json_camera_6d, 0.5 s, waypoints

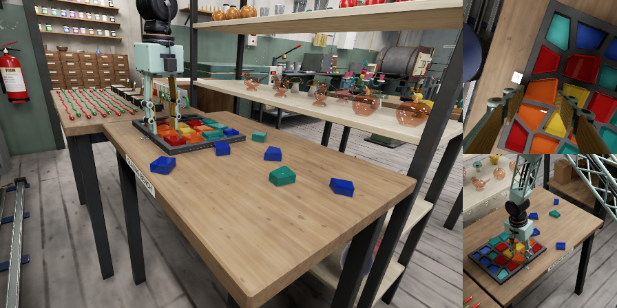R -224 -98 794, -6 92 38, 64 -26 72, 68. Camera 1073, 6 -92 -38
{"arm": {"position": [-0.224, -0.098, 0.794], "rotation": [-0.764, -0.285, 0.579, 0.643, -0.258, 0.721], "gripper": 0.068}}

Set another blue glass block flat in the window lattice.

{"arm": {"position": [-0.216, -0.120, 0.764], "rotation": [-0.865, -0.235, 0.443, 0.498, -0.308, 0.810], "gripper": 0.054}}
